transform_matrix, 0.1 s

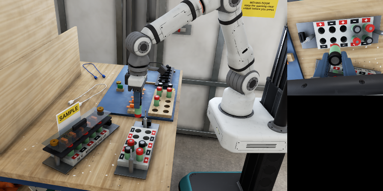R 536 230 192, -1 -1 -100, 22 98 -1, 25. Camera 550 1066 667, -4 -88 -47, -100 3 2
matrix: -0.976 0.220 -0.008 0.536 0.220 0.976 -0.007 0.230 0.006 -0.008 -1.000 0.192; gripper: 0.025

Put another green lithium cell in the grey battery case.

matrix: -0.975 0.220 -0.001 0.549 0.220 0.975 -0.001 0.255 0.001 -0.001 -1.000 0.159; gripper: 0.000
